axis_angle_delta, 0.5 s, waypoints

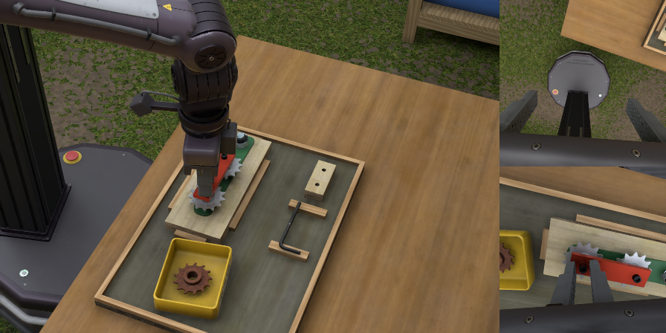R 400 -398 80, 0 0 -100, -8 100 0, 17. L 308 -9 314, 0 0 -100, 0 -100 0, 110. Camera 566 -1182 956, -9 68 -72, 99 14 1

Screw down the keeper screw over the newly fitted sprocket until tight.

right position: 0.0 0.0 0.0; rotation: 0.00 0.00 1.00 65.9
left position: 0.0 0.0 0.0; rotation: -0.77 -0.63 0.10 0.1
